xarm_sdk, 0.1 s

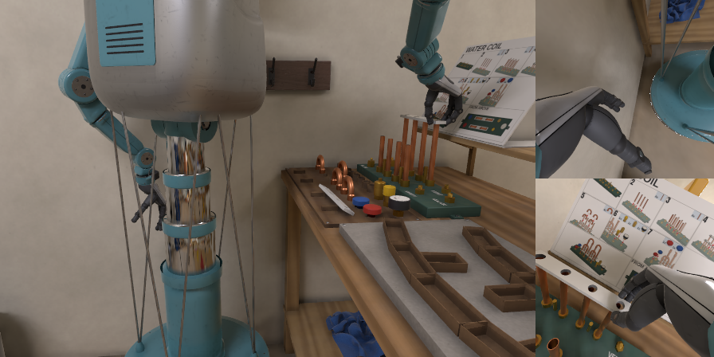R 420 -549 978, 26 14 -95, 62 -78 5, 25, tips 16 26 124, 21 66 125, 5 66 125. L 71 255 622, -52 0 -85, -85 0 52, 96, tips 15 12 123, 21 -106 124, 4 -106 125. Base. Camera -720 -690 1078, 83 50 -25, 52 -85 0
right.set_servo_cartesian([419.8, -548.8, 978.5, 176.8, -17.1, 39.2])
right.set_gripper_position(221)
right.move_thumb(15.5, 26.1, 123.7)
right.move_index(21.2, 66.1, 124.6)
right.move_middle(4.6, 66.1, 125.0)
left.set_servo_cartesian([70.6, 254.8, 622.1, 148.6, 0.1, -90.0])
left.set_gripper_position(850)
left.move_thumb(15.1, 12.0, 123.1)
left.move_index(21.2, -105.7, 124.2)
left.move_middle(4.1, -106.2, 125.3)
base.move(0.0, 0.0, 0.0)

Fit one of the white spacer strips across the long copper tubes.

right.set_servo_cartesian([423.1, -546.9, 979.6, 176.5, -16.8, 39.6])
right.set_gripper_position(90)
right.move_thumb(16.5, 40.8, 119.8)
right.move_index(20.8, 57.3, 122.3)
right.move_middle(4.0, 60.8, 123.8)
left.set_servo_cartesian([70.6, 254.8, 622.1, 148.7, 0.1, -90.0])
base.move(-0.2, 0.0, 0.0)
